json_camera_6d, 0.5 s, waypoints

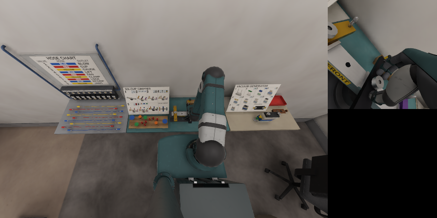R 248 31 1052, 17 38 91, -1 -92 39, 37, tips 15 21 124, 24 73 125, 7 73 125. Head 0 62. Camera 1037, 0 -47 -88
{"arm": {"position": [0.248, 0.031, 1.052], "rotation": [-0.985, 0.078, 0.157, -0.011, -0.923, 0.386], "gripper": 0.037, "thumb": [0.015, 0.021, 0.124], "index": [0.024, 0.073, 0.125], "middle": [0.007, 0.073, 0.125]}, "head": [0.001, 1.083]}

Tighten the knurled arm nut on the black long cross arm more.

{"arm": {"position": [0.246, 0.031, 1.053], "rotation": [-0.885, 0.413, 0.214, -0.293, -0.852, 0.433], "gripper": 0.036, "thumb": [0.014, 0.021, 0.124], "index": [0.024, 0.073, 0.125], "middle": [0.007, 0.073, 0.125]}, "head": [0.001, 1.082]}
